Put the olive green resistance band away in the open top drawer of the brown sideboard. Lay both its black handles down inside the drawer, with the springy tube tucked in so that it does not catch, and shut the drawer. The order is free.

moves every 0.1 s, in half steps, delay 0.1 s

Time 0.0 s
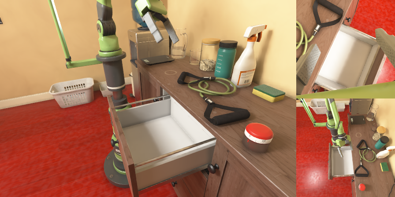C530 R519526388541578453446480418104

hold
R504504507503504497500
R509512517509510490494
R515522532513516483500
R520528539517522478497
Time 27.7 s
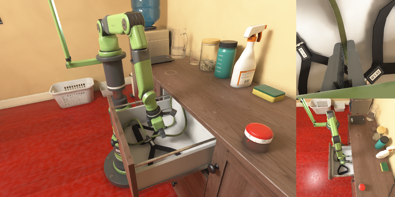C530 R514637393527596502515498401008

R471480519503496509500
R468474515503498511500
R471472512501498511500
R477474506500500508500
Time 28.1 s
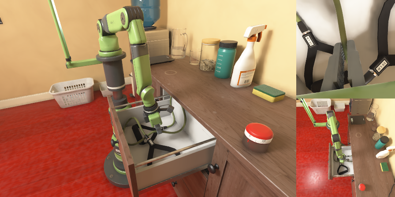C530 R508632396521598504517500402008

R487484502
R494494500499500502500
hold
R500500500
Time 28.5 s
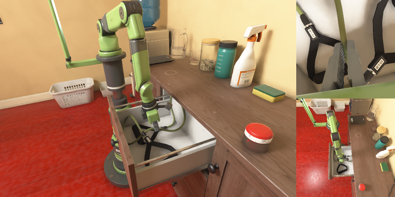C530 R507630396519598503517500402008

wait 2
R500500500499502502500
R500500492497510503500
R501500484494522505500
R503502476492532506500
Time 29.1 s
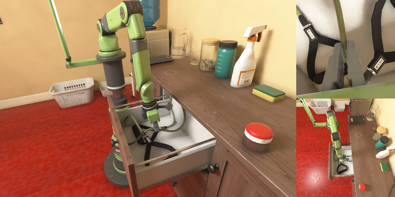C530 R507630395517598500511498401008

R504502472492536506500
R503502470490538505500
R501502469490540505500
R502504471493542504500
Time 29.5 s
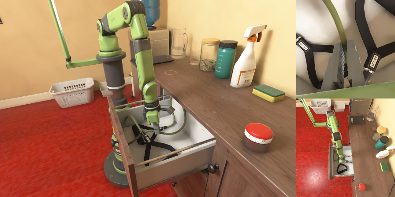C530 R507631389512599491485492401008

R504502472493542502500
R502502471491540503500
R500502471488536507500
R500502471488536507500
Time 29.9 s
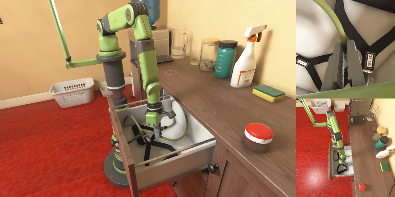C530 R508631383505598481457485411008

R502500471487538502500
R502500471487540500500
R502500471489538501500
R502502473489538501500
